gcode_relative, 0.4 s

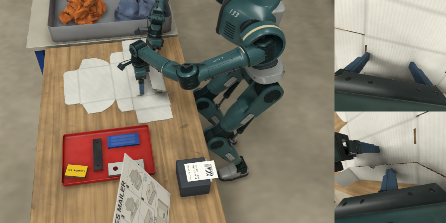R 446 -89 841, 24 39 -89, 11 -92 -37, 0. L 516 23 816, 2 2 -100, 1 -100 -2, 110. Base. Camera 625 1286 2112, -12 -63 -77, -98 18 0

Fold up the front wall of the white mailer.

T2 G91 G1 X0.0 Y0.0 Z0.0 A0.0 B0.0 C0.0 S110.0
